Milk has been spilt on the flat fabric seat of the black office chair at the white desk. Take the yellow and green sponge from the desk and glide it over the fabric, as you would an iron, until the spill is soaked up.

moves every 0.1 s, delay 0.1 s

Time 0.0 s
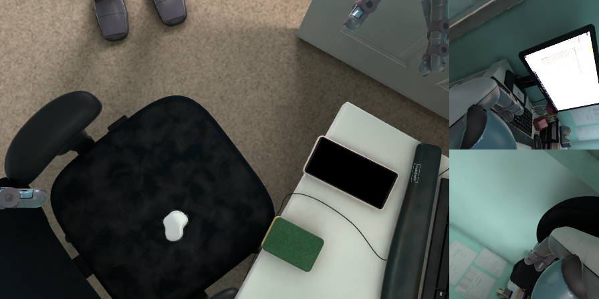C586 R440645232595504469469504405119t521486652i530630654m506630655e347688366 L558667301470496405413461529119t521513652i530370654m506370654e498688458

hold
R500500500 L495500495501501499500t500497501i500503501m500503500
R500500501 L488501486503502497500t500493502i500505501e501503489
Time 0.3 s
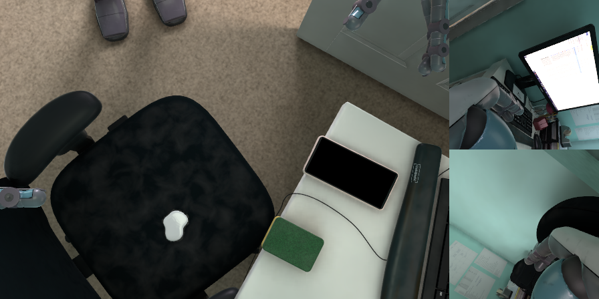C586 R440645232595504469469504405119t521486652i530630654m506630655e347688367 L558667301470496405413461529119t521513652i530371654m506370654e498688458

R501500502 L481501476506503494500t500499500i500501500m500501500e509503484
R501501502 L476501470510504490500t500496501i500502501m500502500e512504477
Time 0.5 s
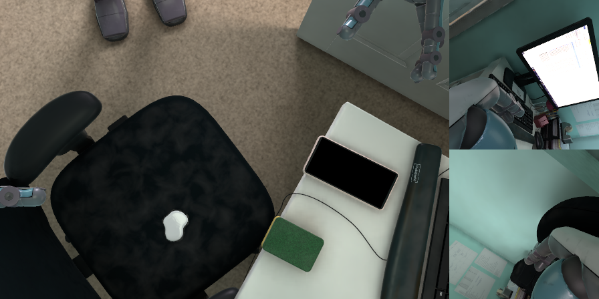C586 R440645232595504469469504405119t521486652i530630654m506630655e347688367 L553668296468502405412463529115t522509653i530374655m506372654e499689454

R502501503 L476501467512505488500t500502500i500499500m500501500e511505471
R503500505 L477501467512505488500e513504467
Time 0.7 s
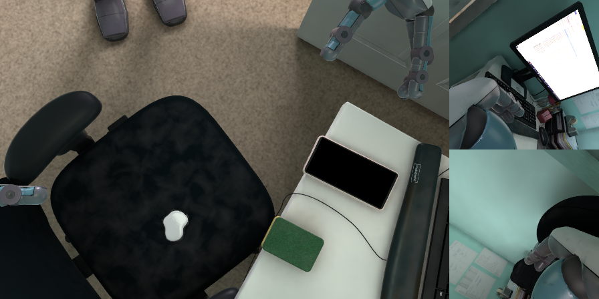C586 R440645233595504469469505405119t521486652i530630654m506630655e348688367 L549669290466510407410467529115t521509653i530374655m506373654e500689451

R503499506 L480500468512505488500
R503501506 L482501469513506488500
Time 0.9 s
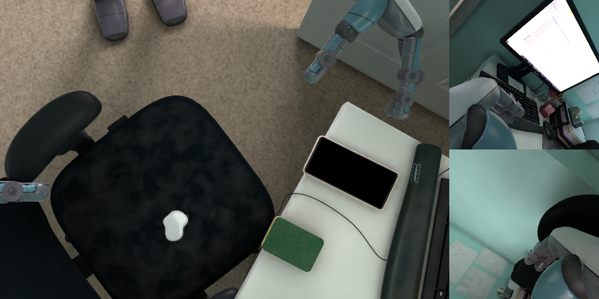C586 R441645234595504469469504405119t521486652i530630654m506630655e348689368 L544669283464521409409473530116t521510653i530374655m506373654e503690444

R503499506 L484499469513506488500
R504500506 L486501469513506488500
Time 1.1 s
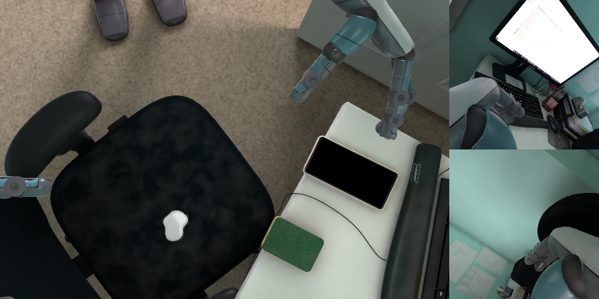C586 R441645235595504469469504405119t521486652i530630654m506630655e349689370 L540670275462536414408479532117t521511653i530374655m506373654e508690433

R504501506 L488502468512506488500
R503500506 L490501466512506487500
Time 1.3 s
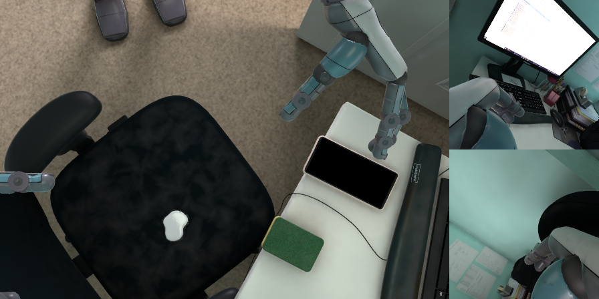C586 R442645236595504469469505405119t521486652i530630654m506630655e350690370 L538671270462544418407483534117t521511653i530374655m506373654e511690429

R503500506 L491501465513506487500e526490455
R503500506 L493501463513506488500e525487453
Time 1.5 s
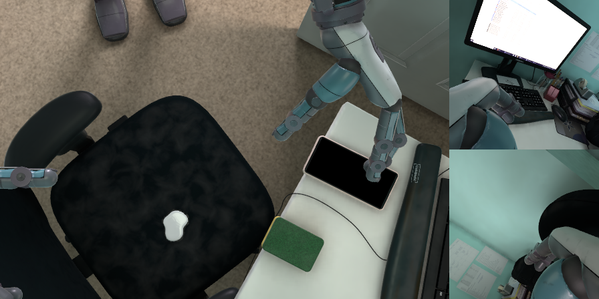C586 R443645238595504469469504405119t521486652i530630654m506630655e351690372 L536672263463554424408489537117t521511653i530374655m506373654e515689420

R503500505 L496502460512505488500e522485450
R502500504 L499502457512505488500
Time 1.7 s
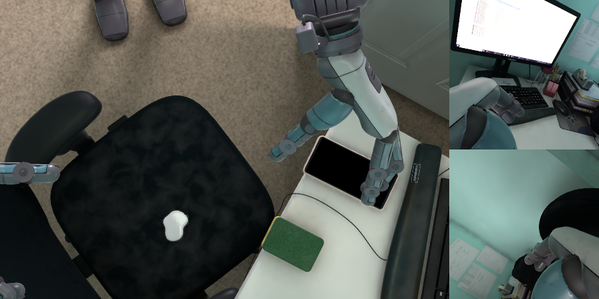C586 R443645239595504469469504405119t521486652i530630654m506630655e351690373 L534672255465564432409493540117t521511653i530374655m506373654e521686410

R501501503 L502503459511505490500
R501500502 L505501463508504492500
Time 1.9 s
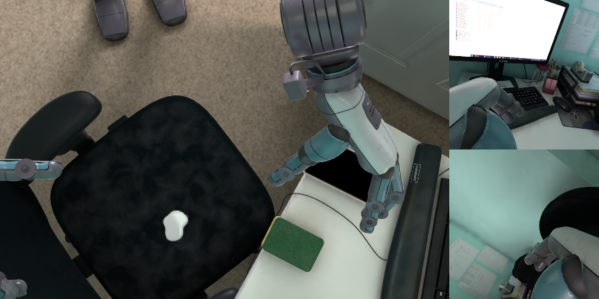C586 R444645240595504469469504405119t521486652i530630654m506630655e352691374 L535674244469574440410498544117t521511653i530374655m506373654e526681394

L504501475505502495500
R500500501 L502501490
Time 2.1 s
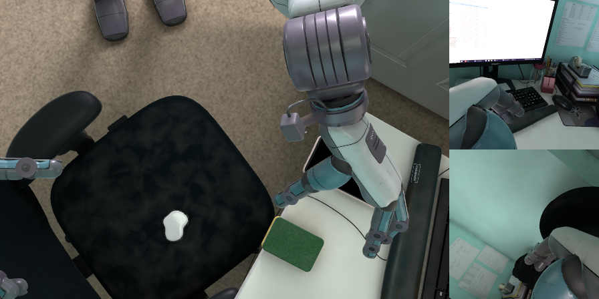C586 R444645240595504469469505405119t521486652i530630654m506630655e352691374 L536674239471578444411500545117t521511653i530374655m506373654e527679389

hold
hold
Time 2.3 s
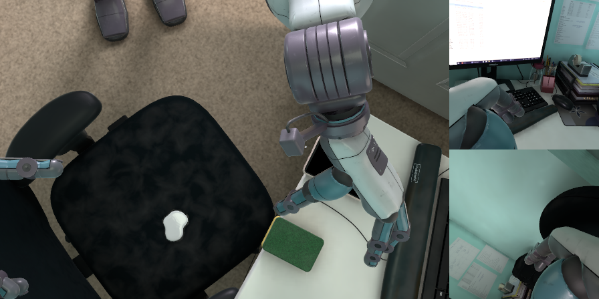C586 R444645240595504469469505405119t521486652i530630654m506630655e352691374 L536675237472578445411500545117t521511653i530374655m506373654e527678386

hold
R500506500 L499506500500500500500e496505500
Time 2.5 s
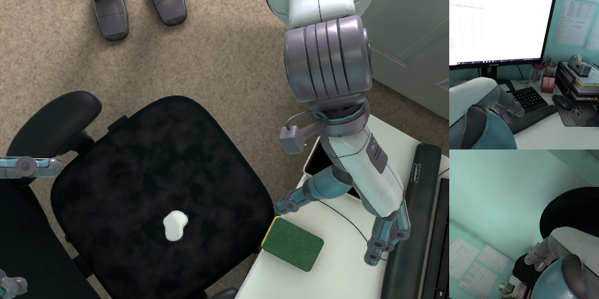C586 R444645240595504469469504405119t521486652i530630654m506630655e352691374 L536674238472578444411500545117t521511653i530374655m506373654e527678386

R500516500501500500500e508510506 L499517501501500500500e485516499
R500526501502500501500e514519510 L499528503502500500500e476529498
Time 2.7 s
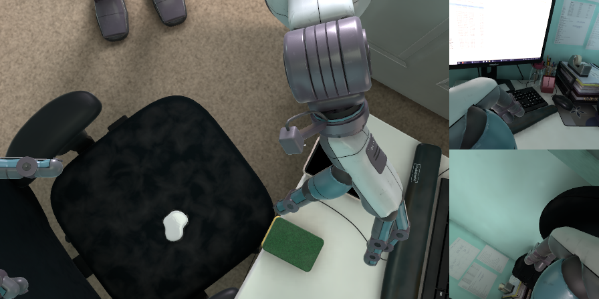C586 R444647240595504469469505405119t521486652i530630654m506630655e352691374 L536676238472578445411500545117t521511653i530374655m506373654e527679386

R500528501502500500500e514524508 L499530502e473535496
R500528501e512525507 L500528500500500500500e474536494
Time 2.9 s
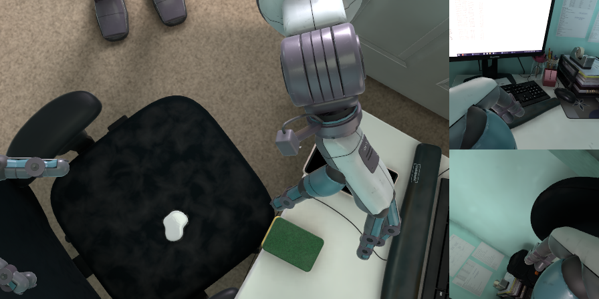C586 R444654241595506469469506405119t521486652i530630654m506630655e355695377 L536684239471579446411498545117t521511653i530374655m506373654e522684386

R500524500e510525504 L500524499e478534493
R500519499e509525501 L500518499e484531492
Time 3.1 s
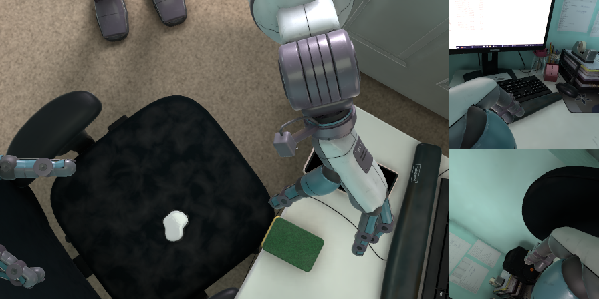C586 R444660241595506469469507405119t521486652i530630654m506630655e357700379 L536690239471579447411498546117t521511653i530374655m506373654e516692386

R500516499e509525500 L500516499e487529492
R500517500499500500500e508525500 L500516499e487528492
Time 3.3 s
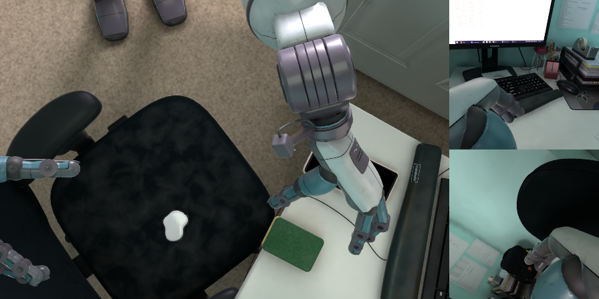C586 R444665241595506469469507405119t521486652i530630654m506630655e360708379 L536695239471579447411498546117t521511653i530374655m506373654e511702383

R500516500e507525500 L500516499499500500500e487528492
R500516500e508525499 L500515499e487528492
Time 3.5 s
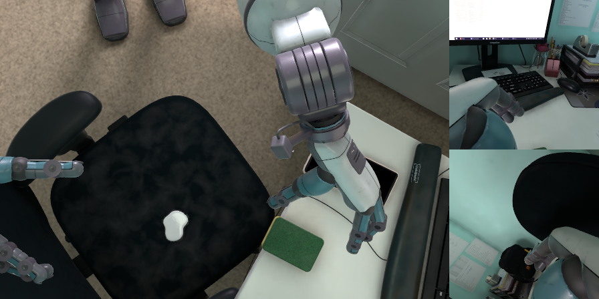C586 R444668241595506469469506405119t521486652i530630654m506630655e360711379 L536698239471579446411498545117t521511653i530374655m506373654e510705382

R501515499499500499500e508525499 L500515498499500500500e485527491
R501515499e509524499 L501515498499500499500e483526490
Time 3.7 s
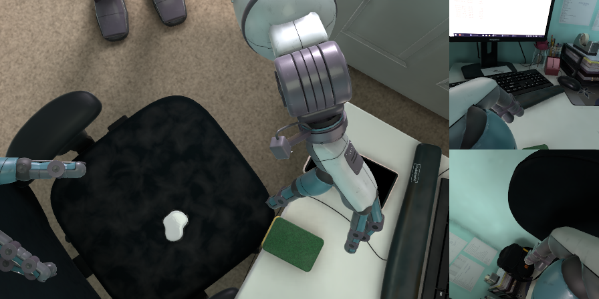C586 R444672241595505469469506405119t521486652i530630654m506630655e363719379 L536702239471579446411499546117t521511653i530374655m506373654e506714380

R500511499499500500500e510524498 L500510498e483525488
R500505499499500500500e511520497 L500503498499499500500e483519487
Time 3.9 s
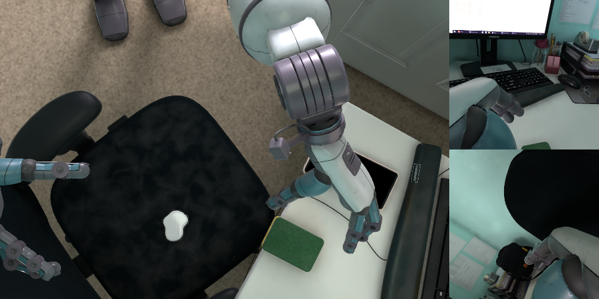C586 R444675240595505469469506405119t521486652i530630654m506630655e364721379 L536705238471579446411499546117t521511653i530374655m506373654e504717378

R500499499e508510498 L500498498e486509490
R500499500499500500500 L501498499499500500500e493501497
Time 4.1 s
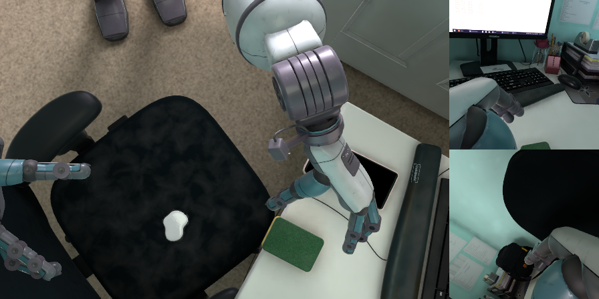C586 R444675240595504469469505405119t521486652i530630654m506630655e366726378 L536704238472578445411500545117t521511653i530374655m506373654e500721375

hold
hold
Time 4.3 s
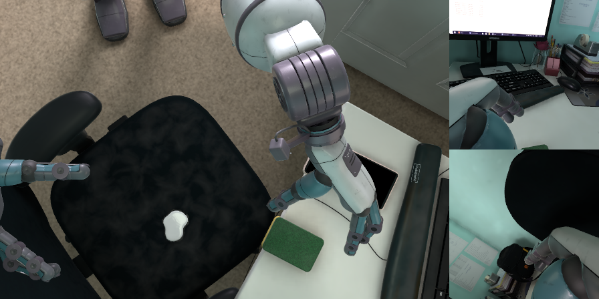C586 R444675240595504469469504405119t521486652i530630654m506630655e367726378 L536704238471578444411500546117t521511653i530374655m506373654e499722374

hold
L497512494e515500506
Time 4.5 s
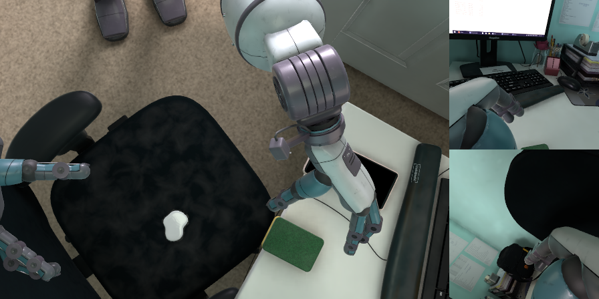C586 R444675240595504469469504405119t521486652i530630654m506630655e367726378 L536704238471578444411500545117t521511653i530374655m506373654e499722375

L495523488e530498511
L495530486501500500500e535496512
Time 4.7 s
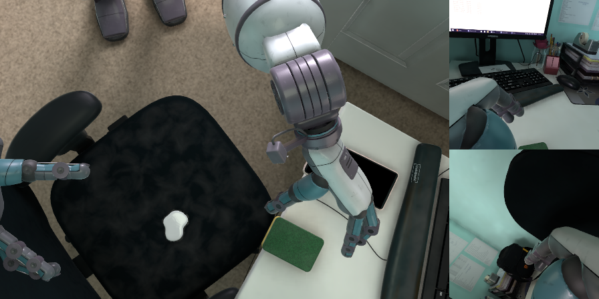C586 R444675240595504469469504405119t521486652i530630654m506630655e367726378 L535707236472578444411500545117t521511653i530374655m506373654e501722375

L494530486e535494510
L494532486500500500500e534493508
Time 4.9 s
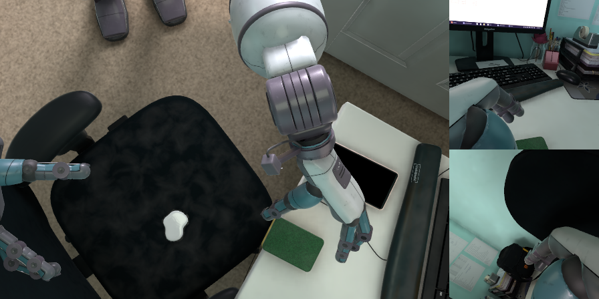C586 R444675240595504469469504405119t521486652i530630654m506630655e367726378 L534713233472579445411500545117t521511653i530374655m506373654e508721378

L495531487e522495505
R500500500 L496525490e507499502
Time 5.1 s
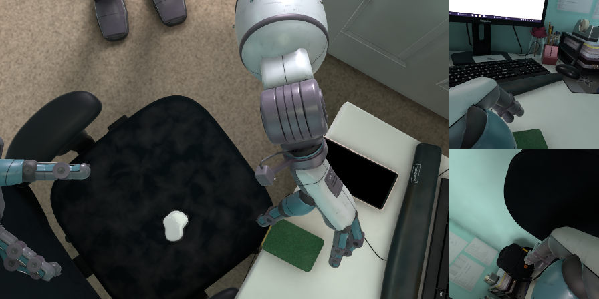C586 R444675240595504469469504405119t521486652i530630654m506630655e367726378 L533721229472579445411500545117t521511653i530374655m506373654e517719380

L496519494
L498511497
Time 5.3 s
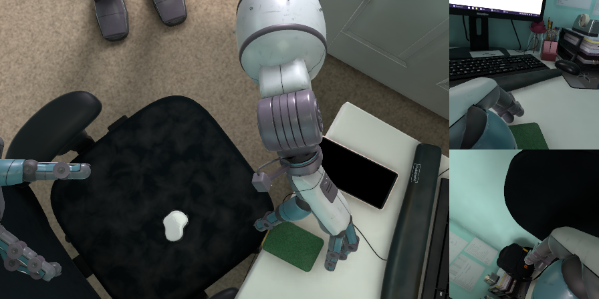C586 R444675240595504469469504405119t521486652i530630654m506630655e367727378 L532726228472579445411500545117t521511653i530374655m506373654e517719380

hold
hold
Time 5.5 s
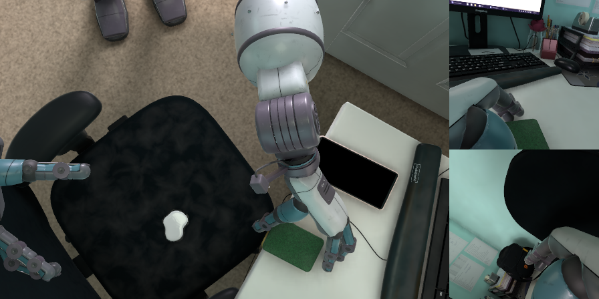C586 R444675240595504469469504405119t521486652i530630654m506630655e367727378 L532726227472578445411500545117t521511653i530374655m506373654e516719380

Lt500497500i500501500m500502500
Lt500494500i500505500m500505500
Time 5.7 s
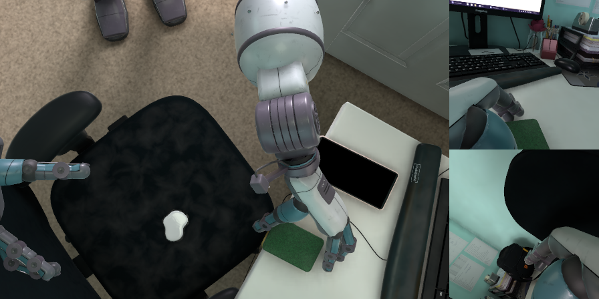C586 R444675240595504469469504405119t521486652i530630654m506630655e367727378 L532726227472578445411500545116t521510653i530374655m506373654e516719380

Lt500492500i500508500m500509500
Lt500491500i500509500m499511500
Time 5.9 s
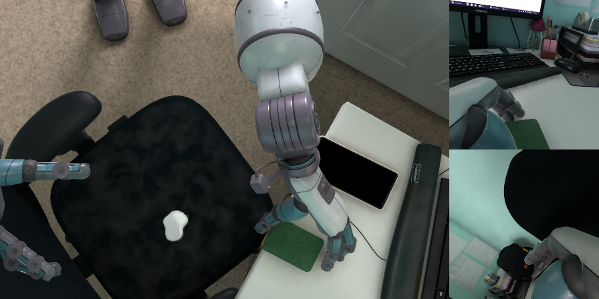C586 R444675240595504469469504405119t521486652i530630654m506630655e367727378 L532726227472578445411500545105t522504653i530380655m507378654e516719380

Lt500490500i500509500m499512500
Lt500489500i500510500m499512500
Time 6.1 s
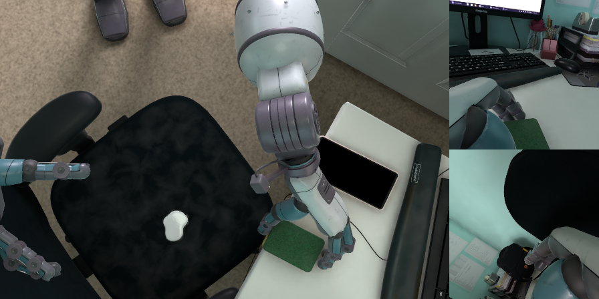C586 R444675240595504469469504405119t521486652i530630654m506630655e367727378 L532726227472578445411500545096t522500653i530384655m506383654e516719380

Lt500494500i500509500m500505500
Lt500494500i500504500m500505500
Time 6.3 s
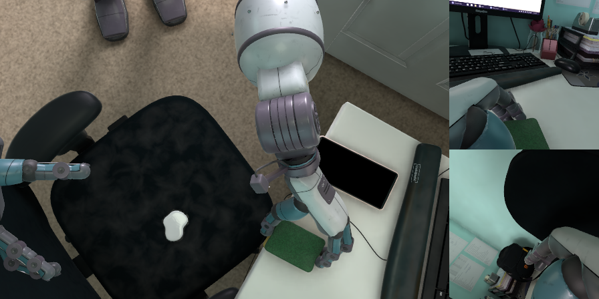C586 R444675240595504469469504405119t521486652i530630654m506630655e367727378 L532726227472578445411500545086t522495653i530390655m506388654e516719380

Lt500494500i500504500m500505500
hold
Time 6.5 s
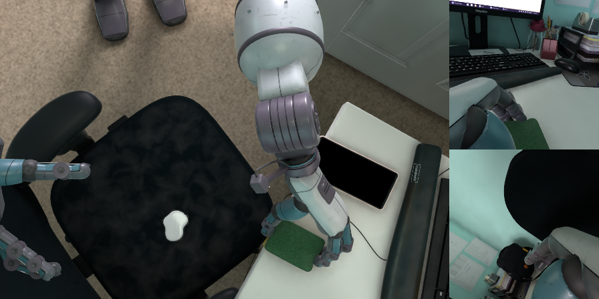C586 R444675240595504469469504405119t521486652i530630654m506630655e367727378 L532726227472578445411500545083t522494653i530391655m506389654e516719380

Lt500498500i500500499m499500500
Lt500494500i500502500m499502500
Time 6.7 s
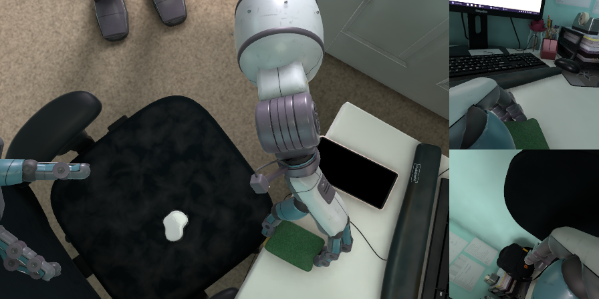C586 R444675240595504469469504405119t521486652i530630654m506630655e367727378 L532726227472578445411500545081t522493653i530392655m506390654e516719380

Lt500491500i500505500m499503500
hold
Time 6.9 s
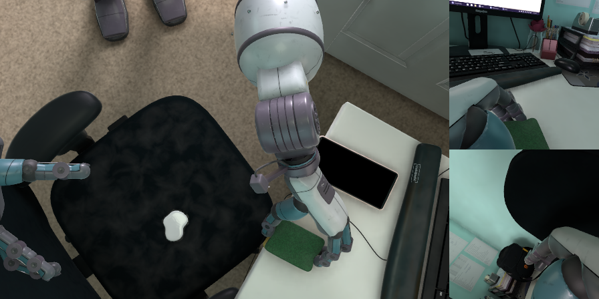C586 R444675240595504469469504405119t521486652i530630654m506630655e367727378 L532726227472578445411500545081t522492653i530392654m506390654e516719380

Lt500492500i500505500m500504500
Lt500492500i500505500m500505500
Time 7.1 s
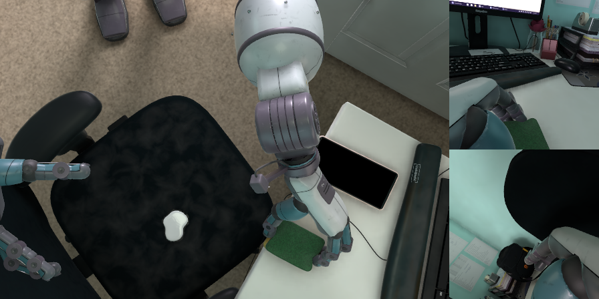C586 R444675240595504469469504405119t521486652i530630654m506630655e367727378 L532726227472578445411500545078t522490653i530394654m506390654e516719380

hold
hold
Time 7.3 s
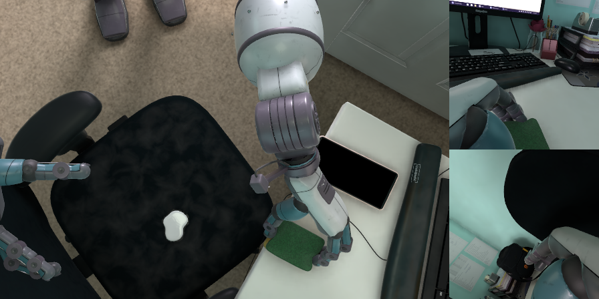C586 R444675240595504469469504405119t521486652i530630654m506630655e367727378 L532726227472578445411500545075t522488653i530395654m506391654e516719380

L498492500t500496500i500503500
L495481500t499497500i500502500
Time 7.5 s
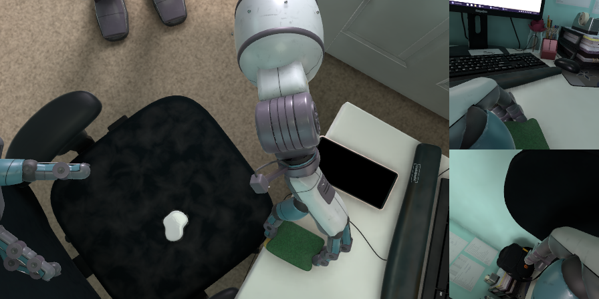C586 R444675240595504469469504405119t521486652i530630654m506630655e367727378 L531725227472578445411500545074t522488653i530395654m506392654e516719379

L489469501t500498500
L480466503500501500500i500501500
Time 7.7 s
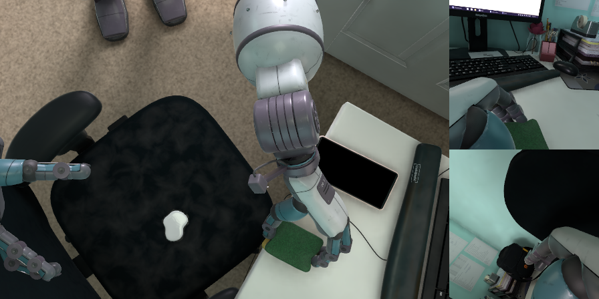C586 R444675240595504469469504405119t521486652i530630654m506630655e367727378 L530721227472578445411500545075t522489653i530395654m506392654e516719379

L466475504500504500500t500498500m500502500e498499495
L455487505501506500500e503499500
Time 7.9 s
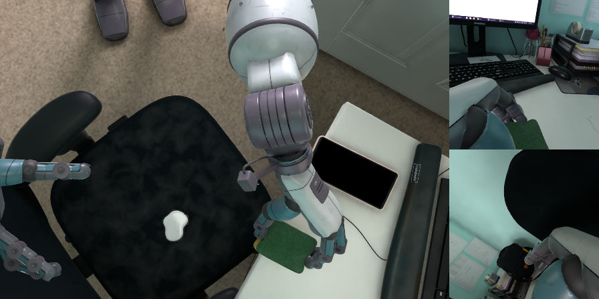C586 R444675240595504469469504405119t521486652i530630654m506630655e367727378 L525714228471578445411500546076t522490653i530395654m506392654e515719377

L451500506501509500500e499501505
L452510506500510500500t500496500e494504508
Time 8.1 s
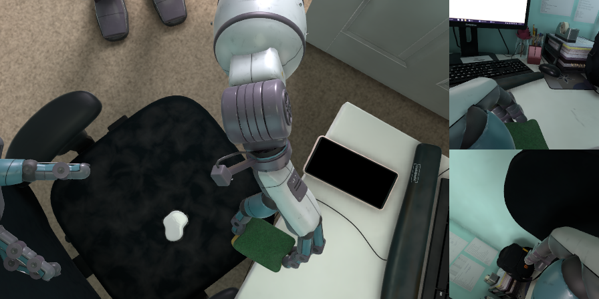C586 R444675240595504469469504405119t521486652i530630654m506630655e367726378 L512712230468579447415500552077t522491653i530394654m506392654e515719377

L457524506500512501500t500495500i500503500m500503500e495505514
L465536506500513501500e500504518
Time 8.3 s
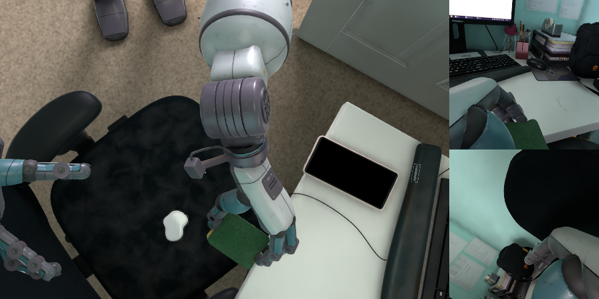C586 R444675240595504469469504405119t521486652i530630654m506630655e367726378 L504715231465579449418501557077t522490653i530394654m506392654e514719378

L475544505500513501500e506502520
L481550505500513500500e511501519
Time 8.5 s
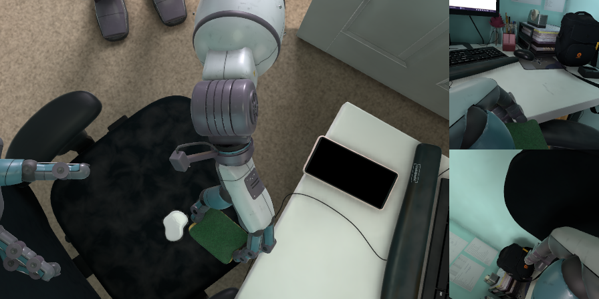C586 R444675240595504469469504405119t521486652i530630654m506630655e367726378 L496726232459579454425500567076t522490653i530395654m506393654e514721384

L486551505500512501500i500502500m500502500e514499516
L489552505500512501500t500496500i500501500
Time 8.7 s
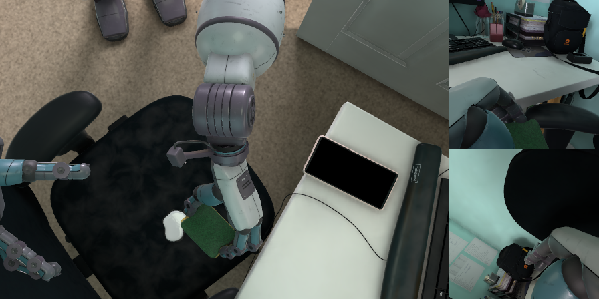C586 R444675240595504469469504405119t521486652i530630654m506630655e367726378 L493734233456579457430500572076t522490653i530395654m506393654e515721385

L492552504500511501500
L494553504500510501500t500497500
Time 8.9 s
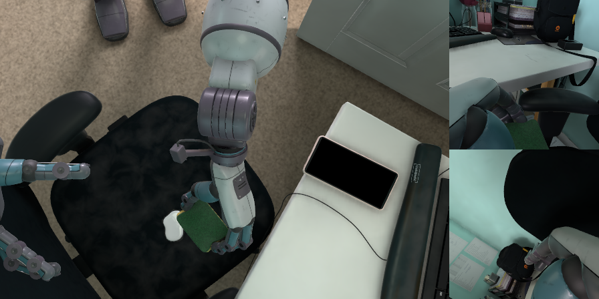C586 R444675240595504469469504405119t521486652i530630654m506630655e367726378 L490745234452579461437500577076t522490653i530395654m506392655e518720388

L495554504499509501500t500496500
L497553503499507500500e510497501
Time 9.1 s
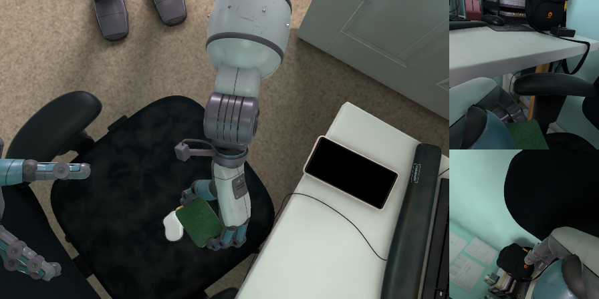C586 R444675240595504469469504405119t521486652i530630654m506630655e367726378 L488759235449579466444500583077t522491653i530394654m506392655e521719390

L496551503500504500500i500502500
L497548503t500495500
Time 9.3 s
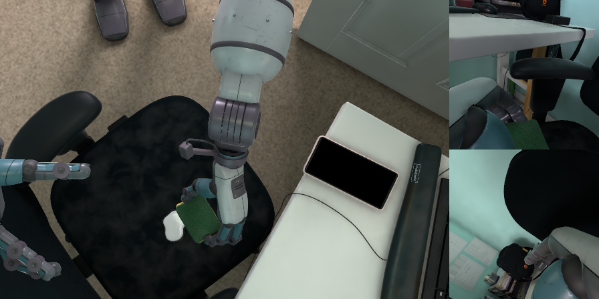C586 R444675240595504469469504405119t521486652i530630654m506630655e367726378 L487767236448579467447500585077t522491653i530394654m506392655e522719390

L497541504
L497531503
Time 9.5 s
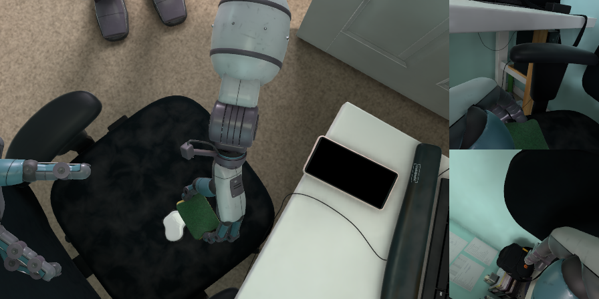C586 R444675240595504469469504405119t521486652i530630654m506630655e367727378 L487777237447579468447499585077t522491653i530395654m506392655e521719389

L499516501
L500506501
